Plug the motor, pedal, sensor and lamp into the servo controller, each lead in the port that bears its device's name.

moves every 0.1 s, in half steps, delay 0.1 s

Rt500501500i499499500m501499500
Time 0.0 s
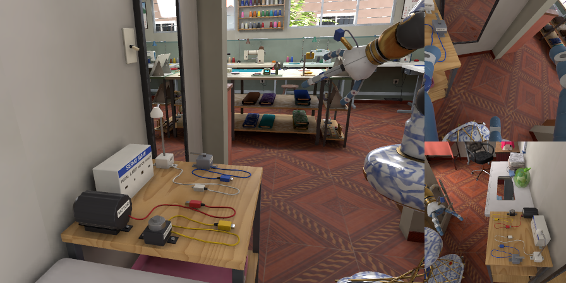C520 R581531462457550575585497552142t500418647i571541647m429541647e664461460

Rt500502500i495497501m505497501
Rt500520506i481489506m519489506
Rt500528507i481489505m519489505
Rt500528506i481489504m519489504
Rt500532501i481489502m519489502
Rt500532497i481489500m519489500
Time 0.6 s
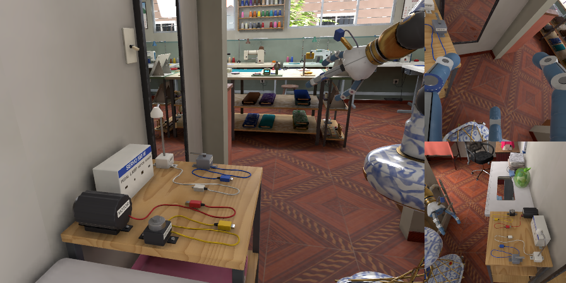C520 R581531462457550575585497552101t500444653i552530652m448530652e664461460

Rt500533494i481489499m519489499
Rt500533488i481489497m519489497
Rt500531484i482489496m518489496
Rt500529480i483490495m517490495
Rt500523482i488493496m512493496
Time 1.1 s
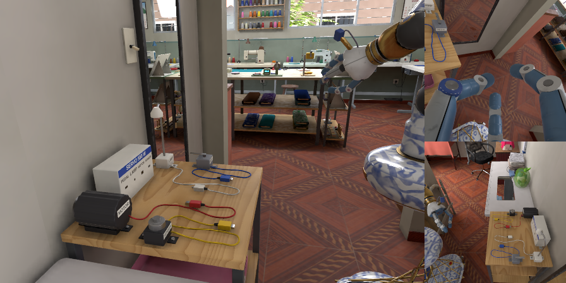C520 R581531462457550575585497552024t500495642i524514650m476514650e664461460

Rt500517486
Rt500509491
Rt500504494 B501502500
Rt500501495 B504509501
B509518502
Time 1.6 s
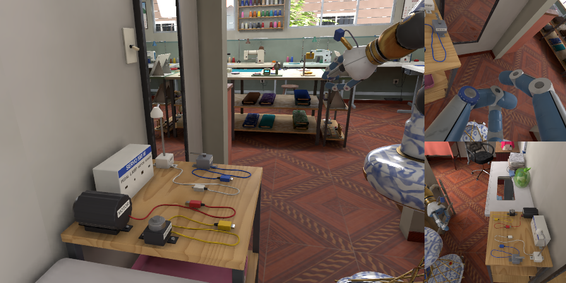C520 R581531462457550575585497552017t500520621i512507647m488507647e664461460

Rt500500497 B514527502
Rt500500497 B517534503
Rt500500496 B520541504
B524548504
B527553505
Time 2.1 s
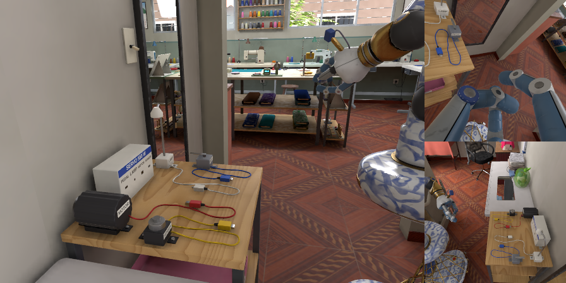C520 R569531448456550574585497553017t500521616i512507646m488507646e652461447

B528557505
B529560505
B530561506
Rt500500501 B530560506
B530559505
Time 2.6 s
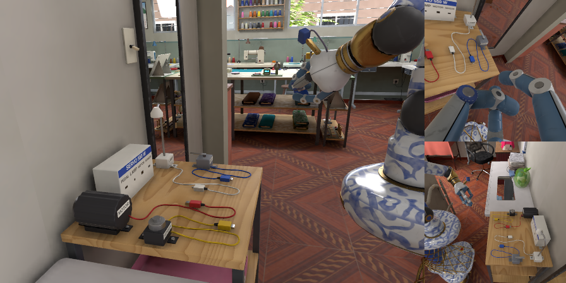C520 R545531420454550573584496554017t500521614i512507646m488507646e628461421

Rt500500502 B528556505
Rt500500502 B525552505
Rt500500502 B523546504
Rt500500502 B520539504
Rt500500503 B516532503
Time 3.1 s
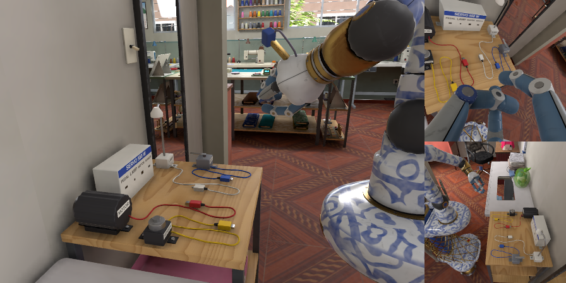C520 R523531394453550573583496556017t500521617i512507646m488507646e606461396

B512524502
B507515501
hold
hold
hold
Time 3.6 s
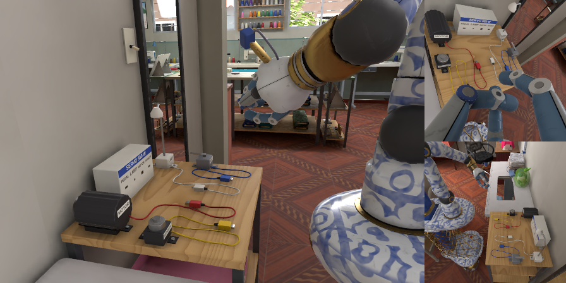C520 R515531384453550572582496556017t500521620i512507646m488507646e598461386

hold
hold
hold
hold
hold
